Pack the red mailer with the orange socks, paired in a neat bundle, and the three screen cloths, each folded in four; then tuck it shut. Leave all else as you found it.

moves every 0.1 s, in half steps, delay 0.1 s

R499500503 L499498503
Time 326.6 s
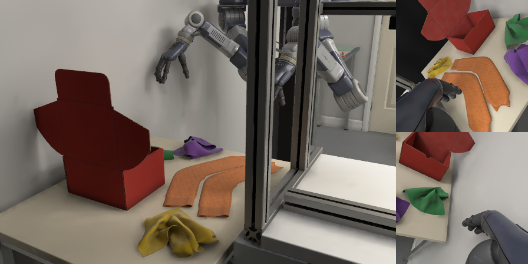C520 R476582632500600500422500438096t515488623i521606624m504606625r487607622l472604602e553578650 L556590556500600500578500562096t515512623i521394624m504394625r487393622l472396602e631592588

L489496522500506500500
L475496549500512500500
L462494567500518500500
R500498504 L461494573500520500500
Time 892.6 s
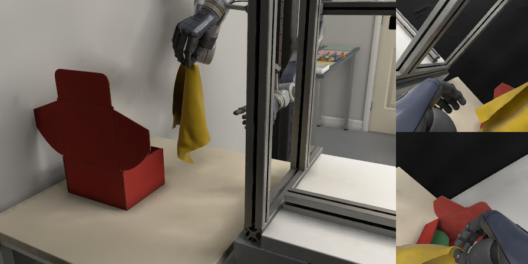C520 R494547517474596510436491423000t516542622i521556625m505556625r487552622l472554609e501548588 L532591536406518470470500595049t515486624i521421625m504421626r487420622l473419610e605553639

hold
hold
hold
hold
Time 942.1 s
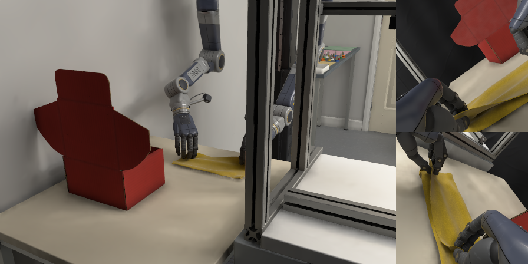C520 R492633562501600496526496404000t516542623i521557625m505555624r487552622l472553609e513570658 L535631540463581455545558567000t515457623i521445626m504445624r488450622l472449609e604560630

R498498505t499493501i500502500m499504501r500508500 L498496497t500508501i500496500m500496501r500492500l500491500
R499498507501500502500t499491501i500505500m499505500r500508500l500507500 L498494497t500509501i500496500r500492500l500492500
R499500507t500492501i500506501m500505500r500506500l500506500 L498494497t500510501i500493500m500495501r500493500l500493500
R501500506m500504500r500504500l500506500 L499496498t500505501i500496500m500497500l500495500
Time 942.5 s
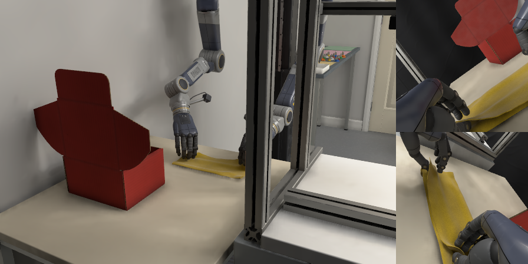C520 R491633564500600498526498403010t515534624i521560625m504560625r487560622l472561609e513570658 L534630539463581454545559567008t515464624i521442625m504441625r488441622l472439609e604560629

R499500507502500499500t500496500i500504500m500504500r500504500l500505500 L499496498t500505500i500495500m500496500r500495500l500495500
R499498507t500496500i500503500m500504500r500504500l500504500 L498496497m500497500r500496500l500496500
R498498505t500494500i500504500m500504500r500504500l500504500 L498496497t500505500i500495500m500495500r500495500l500495500
R499500507i500504500m500504500r500504500l500504500 L499496498t500503500i500497500r500497500
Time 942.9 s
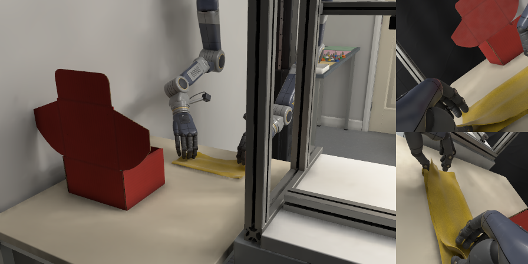C520 R491633565500600498526498403020t515529624i521564625m504565625r487565622l472567609e513570659 L534630539463581454545559567019t515470624i521436625m504436625r487435622l472433609e604561629

R499500507t500496500i500504500m500504500r500504500l500504500 L499496498t500505500i500495500m500495500r500496500l500496500
R499500507t500497500i500504500m500504500r500504500l500504500 L499496498i500497500r500497500
R499500507t500495500i500504500m500504500r500504500l500504500
R499498507i500504500m500503500r500504500l500504500
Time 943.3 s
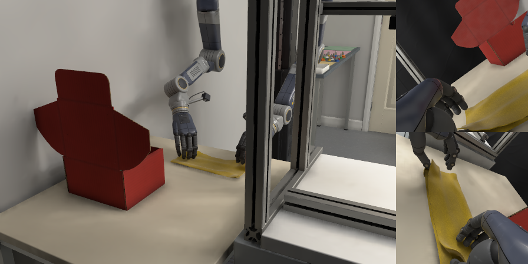C520 R491633566500600498526498403030t515525624i521569625m504570625r487570622l472572609e513570659 L533629538463581454545559567029t514475624i521431625m504431625r487431622l472429609e604561629

R499498507t500493500i500504500m500504500r500504500l500504500
Rt500495500 L503498501
Rt500498500 L510500501
R501500502 L516500505
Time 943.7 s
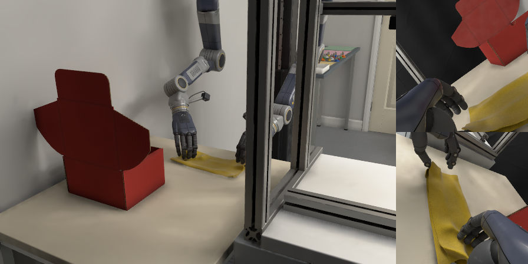C520 R490633567500600498526498403040t515519624i521574625m504574625r487574622l472576609e513570660 L533629538463581454545559567030t514476624i521431625m504431625r487430622l472429609e604561629

L520500507
L520500507
L519500505
L521500504
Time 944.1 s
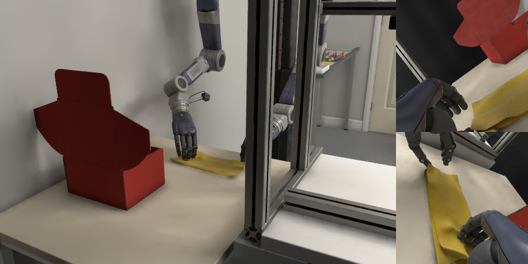C520 R490633567500600498526498403040t515519624i521574625m504574625r487575622l472576609e513570660 L537629539463581454545559567030t514476624i521431625m504431625r487430622l472429609e607560630

L520500507
Rt500500501 L520500507
L519500505
R501498502 L519500505t501501500i500499500m500499500r500499500l500498500
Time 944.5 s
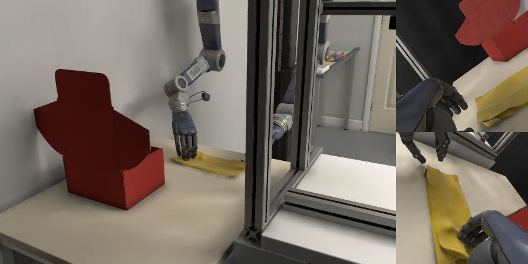C520 R490633567500600498526498403039t515520624i521574625m504574625r487575622l472576609e513570660 L542629540463581454545559567030t514476624i521431625m504431625r487430622l472429609e610559631

R501492502501500502500t500499500 L519490505506506494500
R501486502 L520480503510510490500t500502500i500497500m500498500r500498500l500497500
R503482501 L519474501513512486500t500502500i500498500r500498500
R502480499502498499500 L518472499513512486500t500502500i500498500m500498500r500498500
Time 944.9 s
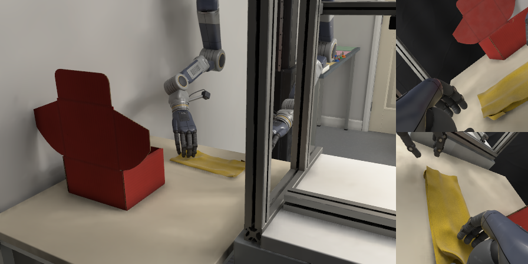C520 R490631567500600499526499403040t515519625i521574625m504574625r487575622l472576609e513570661 L546627541465585461551553568033t515477624i521429625m504429625r487429622l472426609e616558631

R497476495503492501500 L509466492514512485500
R491470492503486501500 L500462488513512483500t500502500i500499500r500499500l500499500
R490468490503482501500 L494458485513512481500m500499500
R490468490503480501500 L494458485514512480500i500499500m500499500r500499500l500498500
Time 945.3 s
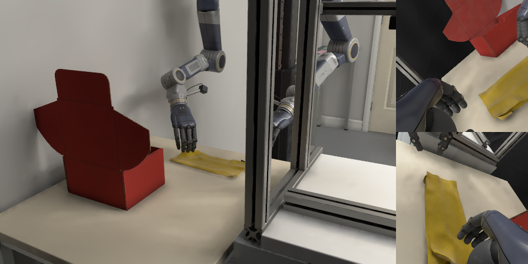C520 R489625566500600501533501406040t515519625i521574625m504574625r487575622l472576609e513570658 L547619540472592473563539567036t515479624i521428625m504427625r487427622l472425609e632557621

R490468490501480502500 L492458486515514482500i500499500r500499500
R490468490501480502500 L493458488513514483500t500501500i500499500m500499500r500498500
R491468492503480501500 L494458490513514481500i500499500
R491470492503482501500 L495460491513512481500
